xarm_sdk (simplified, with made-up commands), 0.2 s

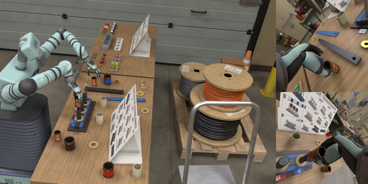R 520 -180 1020, 0 -1 -100, 71 -71 1, 33, tips 12 15 104, 18 60 105, 3 60 105. L 525 258 919, 0 0 -100, -97 24 0, 65, tips 13 0 105, 18 -78 106, 3 -78 105. Base. Camera 928 -1559 2085, -3 82 -58, 100 7 6
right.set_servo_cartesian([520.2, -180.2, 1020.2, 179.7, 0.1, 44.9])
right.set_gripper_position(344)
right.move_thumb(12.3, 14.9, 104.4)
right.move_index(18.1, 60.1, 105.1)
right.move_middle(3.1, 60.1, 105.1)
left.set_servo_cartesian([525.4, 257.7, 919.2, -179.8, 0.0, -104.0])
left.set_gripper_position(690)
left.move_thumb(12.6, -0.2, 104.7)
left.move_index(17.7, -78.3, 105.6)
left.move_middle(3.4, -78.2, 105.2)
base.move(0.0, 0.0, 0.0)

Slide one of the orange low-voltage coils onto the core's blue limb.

right.set_servo_cartesian([520.6, -180.5, 1020.6, 179.7, 0.1, 44.9])
right.set_gripper_position(191)
right.move_thumb(13.1, 27.7, 102.3)
right.move_index(17.3, 51.9, 103.3)
right.move_middle(3.3, 56.4, 104.2)
left.set_servo_cartesian([526.4, 273.2, 916.0, -180.2, 0.0, -104.8])
left.move_thumb(12.7, 0.0, 104.6)
left.move_index(17.7, -78.5, 105.5)
left.move_middle(3.4, -78.4, 105.2)
base.move(0.0, 0.2, 0.0)
